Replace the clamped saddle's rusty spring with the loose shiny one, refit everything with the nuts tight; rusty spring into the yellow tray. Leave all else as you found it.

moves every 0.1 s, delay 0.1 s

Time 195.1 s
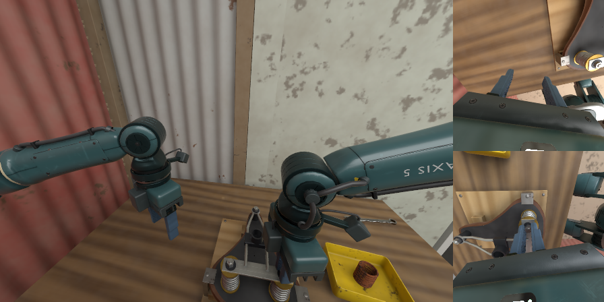C523 R530585298500600500504500400018e597502276 L468577318500600500578500437060e396538302

R500500499500473500500
R500500499500453500500
R500501500500443499500
R500501500500440499500
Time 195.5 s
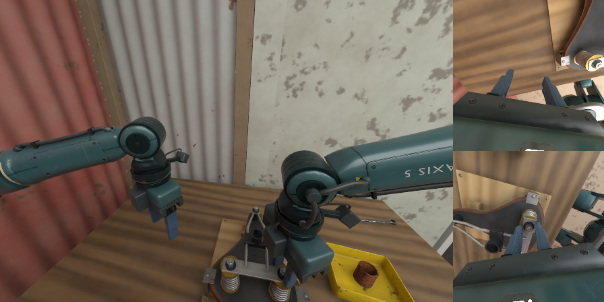C523 R530585298500600500548500412025e600507278 L468577318500600500578500437060e396538302

R500500500500439499500e505514505
R501500500500440499500
R500500500500440499500
R500500500500440499500
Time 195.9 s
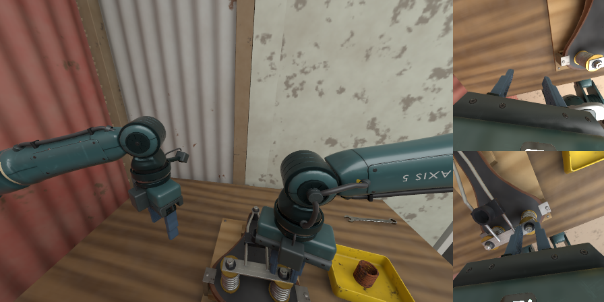C523 R531585298500600500598500479025e602513280 L468576318500600500578500437060e396538302

R500500500500440499500e504513505
R500500500500440499500
R500501500499439500500
R500501500499439499500e503512504
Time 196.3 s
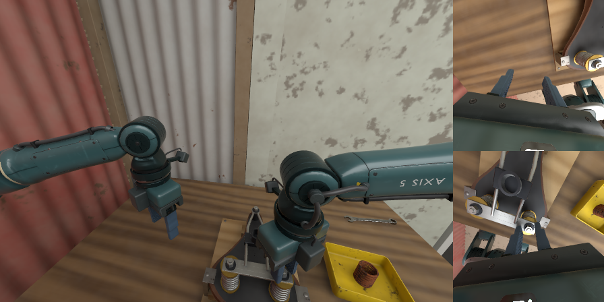C523 R530585298500600501580499561025e603519282 L468577318500600500578500437060e396538302

R501500500500440499500
R500499500500440500500
R500500500500440500500e501512503
R500501500500439499500
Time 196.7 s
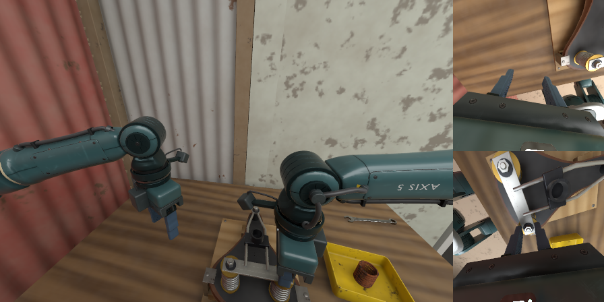C523 R531585298500600500506500600025e605524284 L468577318500600500578500437060e396538302

R500500500500439499500
R500500500500440499500e500510503
R500500500500440499500
R500501499499439499500
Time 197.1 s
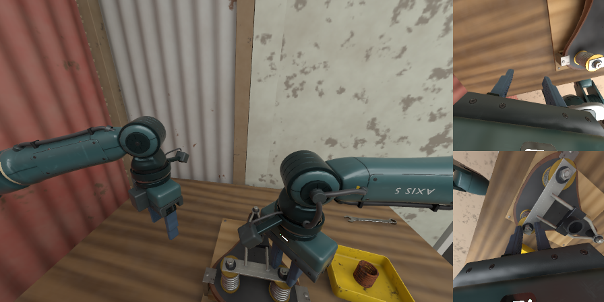C523 R531585298500600501428500569025e605528285 L468576318500600500578500437060e396538302

R500500500499440499500e501507502
R500500501500440499500
R500500500500440500500
R500501500499443500475
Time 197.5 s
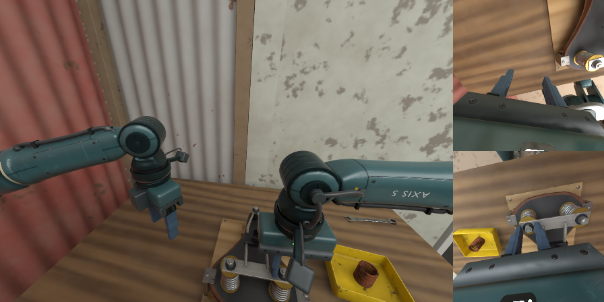C523 R531585298500600500400500501025e605531286 L468576318500600500578500437060e396538302

R500500500500462499500
R500500500500487499500
R500500500500520500500e499494499
R500500500500546501500
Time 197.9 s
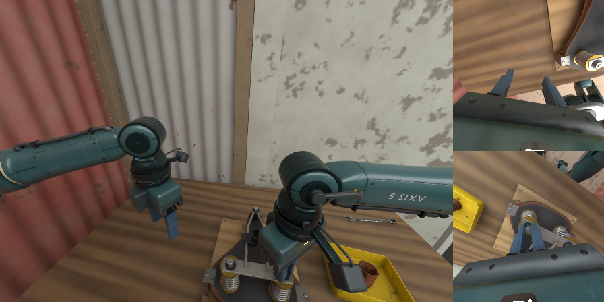C523 R531585298500600500412500452013e605533286 L468577318500600500578500437060e396538302

R500500500501559501500
R500500500501562501500e500489497
R500500500500561501500
R500500500500561501500
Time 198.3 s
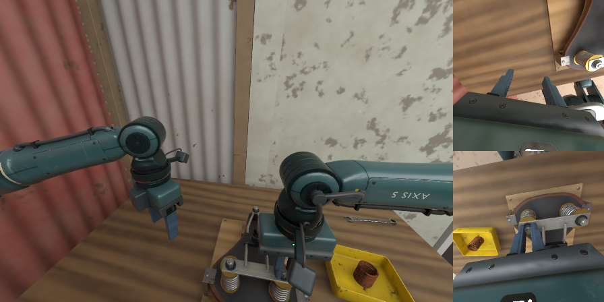C523 R531585298500600500405500531012e605529285 L468577318500600500578500437060e396538302

R500500500500562501500e499489497
R500499500500562501500
R500499500501561501500
R499499500501562501500
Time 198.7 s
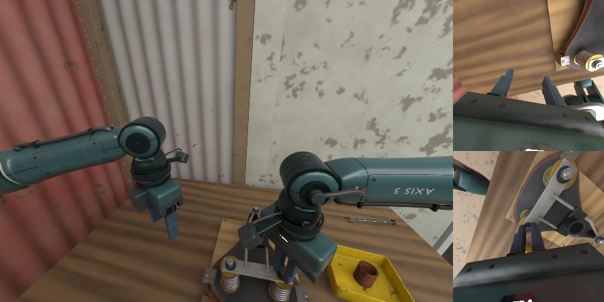C523 R531585298500600500463500593012e605525284 L468577318500600500578500437060e396538302

R499499500501562500500e497486497
R499499501500561501500
R499499501501562501500
R499499501501562501500e497486495
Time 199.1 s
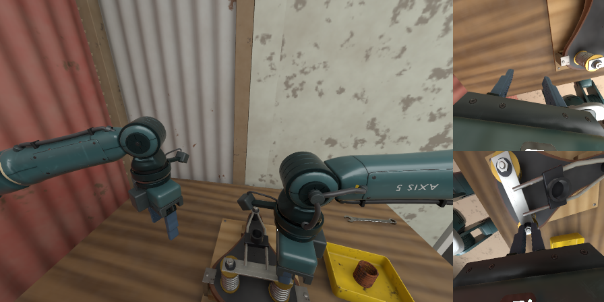C523 R531585298500600500548500588012e604520283 L468577318500600500578500437060e396538302

R499499501501562501500
R499499501501562501500
R499499501501562501500e496485495
R499499501501560501500
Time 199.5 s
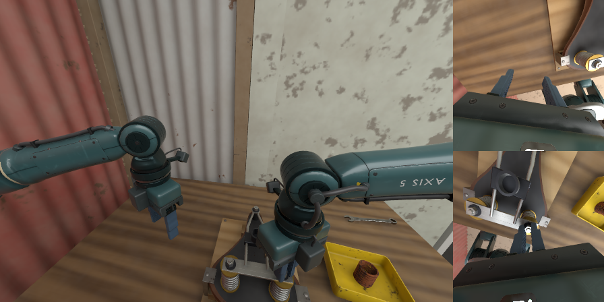C523 R531585298500600500598500519012e602514281 L468576318500600500578500437060e396538302

R499499501501554501500
R500499501500545501500
R500499501500537501500e496489496
R500499501500531501500
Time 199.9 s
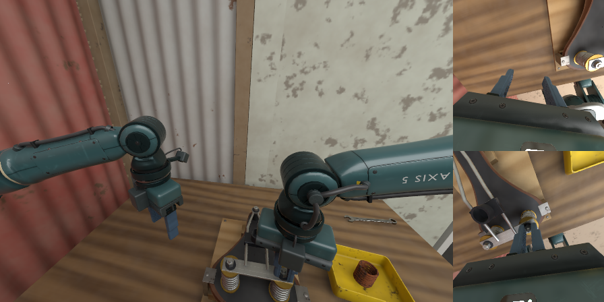C523 R531585298500600500586500449012e601510279 L468576318500600500578500437060e396538302

R500499501501525500500
R500499501501519500500
R500499501500511500500
hold
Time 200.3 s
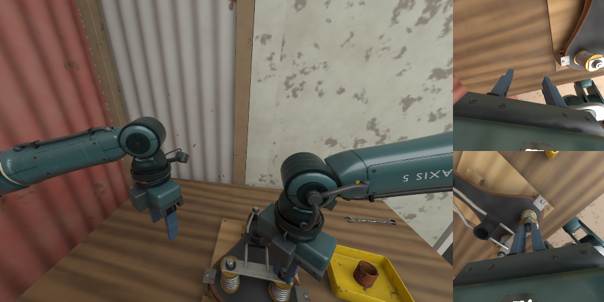C523 R531585298500600500566500425013e600508279 L468577318500600500578500437060e396538302

hold
R500499501501501500512
hold
R500499500500500500500
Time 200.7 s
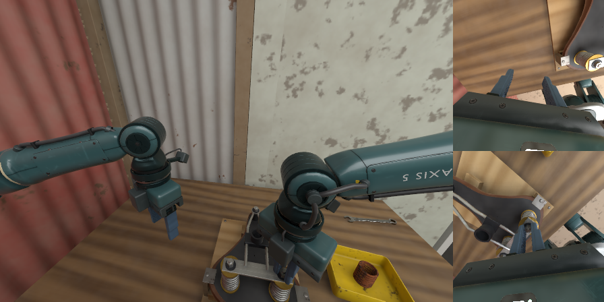C523 R531585298500600501564500423020e600507278 L468577318500600500578500437060e396538302

hold
R500499500500500500535
R501490500500499500500
R505481500500496500500
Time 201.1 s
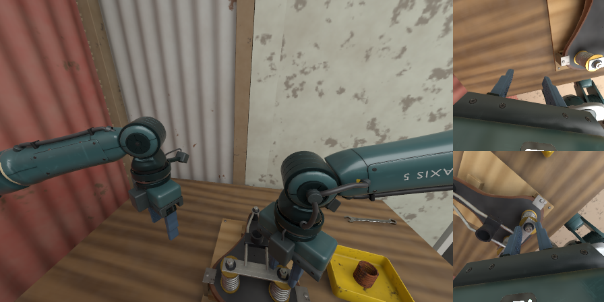C523 R531585297501600500564500423037e600507278 L468577318500600500578500437060e396538302

R523478500500488500500
R543484500500481500500
R556491500500477500500
R558497500500477499500
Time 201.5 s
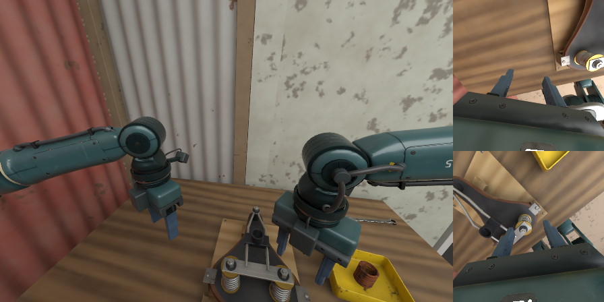C523 R540577298500600501575500434060e609508271 L468577318500600500578500437060e397538302

R558500499499477499500
R555501499499478499500e532522462
R544502500500482499500e523517469
R531501501500487499500e514512479
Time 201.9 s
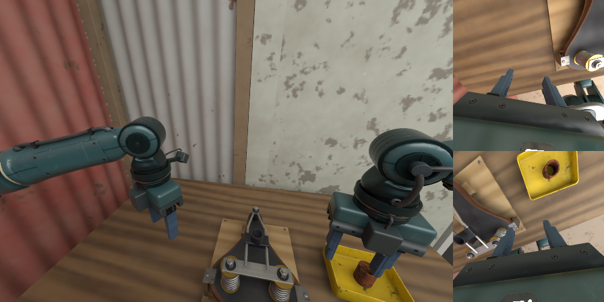C523 R563577298499600500592501462060e625518256 L468577318500600500578500437060e396538302

R515500500500493499500
R505500500
hold
hold
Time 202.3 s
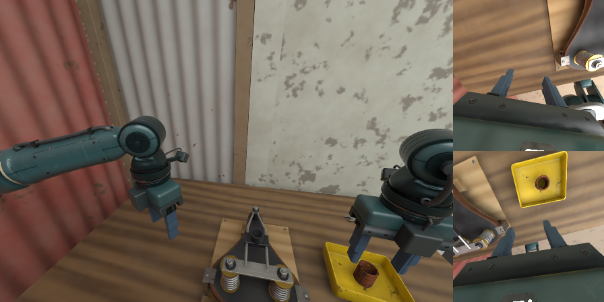C523 R571576298500600500596500474060e629521250 L468576318500600500578500437060e396538302

hold
hold
hold
hold
